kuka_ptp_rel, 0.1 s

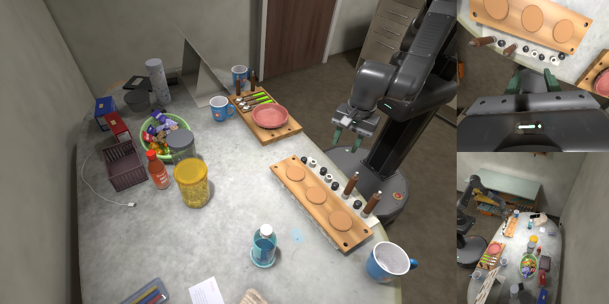R joints -30 44 86 -1 50 3, 533 196 192, -1 -1 -100, 46 -89 1, 46. Torso joints 514. Base. Camera 1053 553 748, -25 -64 -73, -91 41 -5

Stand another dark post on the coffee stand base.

PTP_REL {A1 -2.15, A2 1.39, A3 -2.17, A4 0.03, A5 0.90, A6 -0.09}
